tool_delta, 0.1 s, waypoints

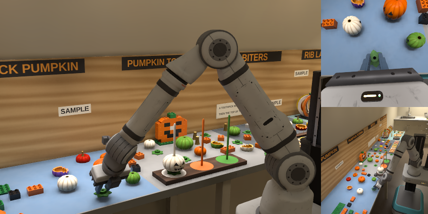R -182 497 1016, -34 79 51, 83 0 55, 23. Base. Camera 1334, 0 22 98, 100 -1 0

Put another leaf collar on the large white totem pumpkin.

R527525467500500500495 B500500500
